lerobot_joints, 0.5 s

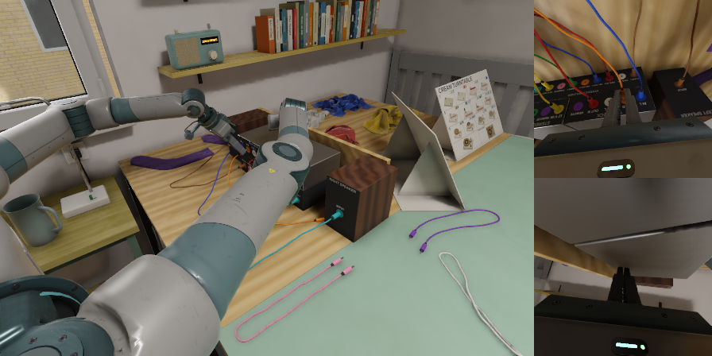R joints 83 -7 -70 25 83 -36 -18, 965 123 175, 64 55 -54, -65 76 -1, 3. L joints 89 39 -90 85 70 -60 32, 821 221 128, 54 -17 -82, 32 95 2, 10. Torso joints 666. Base. Camera 98 -420 595, 69 50 -53, 56 -83 -7
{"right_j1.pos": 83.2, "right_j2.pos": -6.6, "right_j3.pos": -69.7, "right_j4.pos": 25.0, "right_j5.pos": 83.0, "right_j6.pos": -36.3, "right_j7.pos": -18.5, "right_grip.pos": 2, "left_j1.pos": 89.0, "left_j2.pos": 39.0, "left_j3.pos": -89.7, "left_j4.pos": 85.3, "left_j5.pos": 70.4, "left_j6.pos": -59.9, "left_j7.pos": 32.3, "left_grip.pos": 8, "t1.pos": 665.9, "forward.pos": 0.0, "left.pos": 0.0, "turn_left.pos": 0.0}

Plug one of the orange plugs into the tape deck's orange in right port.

{"right_j1.pos": 83.2, "right_j2.pos": -8.3, "right_j3.pos": -68.9, "right_j4.pos": 20.9, "right_j5.pos": 84.3, "right_j6.pos": -37.3, "right_j7.pos": -21.6, "right_grip.pos": 5, "left_j1.pos": 88.8, "left_j2.pos": 39.1, "left_j3.pos": -89.5, "left_j4.pos": 84.3, "left_j5.pos": 70.4, "left_j6.pos": -59.2, "left_j7.pos": 31.5, "left_grip.pos": 0, "t1.pos": 665.3, "forward.pos": 0.0, "left.pos": 0.0, "turn_left.pos": 0.0}
